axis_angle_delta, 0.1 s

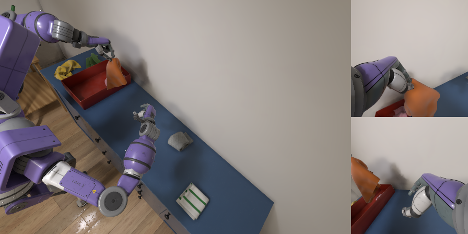R 522 -207 218, -7 79 -61, 99 11 3, 24, tips 15 19 124, 15 74 125, 6 43 75, -10 40 66. L 554 32 382, 23 -31 -92, -96 4 -26, 0, tips 14 -40 124, 17 -53 125, 6 -45 63, -10 -43 55. Base. Camera 180 -614 1000, 49 26 -83, 67 -73 16

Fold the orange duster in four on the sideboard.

right position: -0.1 0.8 0.2; rotation: 0.80 0.33 -0.50 6.0; thumb: 0.0 0.0 0.0; middle: 0.0 0.0 0.0; ring: 0.0 0.0 0.0
left position: 0.3 -2.7 0.0; rotation: -0.96 0.11 -0.24 2.1; thumb: 0.3 -1.9 -0.8; index: 0.3 1.9 -0.9; middle: 0.0 0.0 0.0; ring: 0.0 0.0 0.0
